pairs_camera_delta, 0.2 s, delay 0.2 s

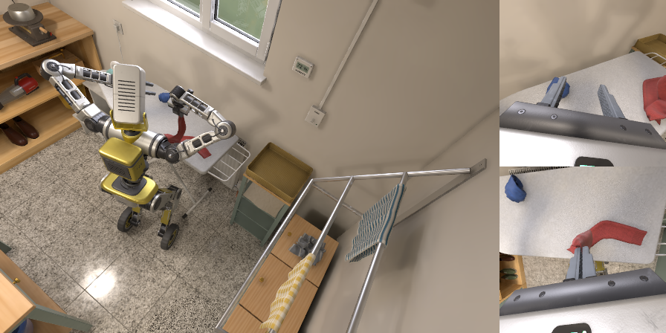R -382 -288 1473, -18 29 94, 89 45 3, 3. L -594 -472 1624, 72 2 69, 33 87 -37, 60. Base. Camera 2195, 18 -57 -80

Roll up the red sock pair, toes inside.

R: position x=+19 y=+29 z=+21 rotation rx=-3.9 ry=+1.6 rz=+4.9 grip=-3 | L: position x=+0 y=+0 z=+0 rotation rx=+0.0 ry=+0.1 rz=+0.0
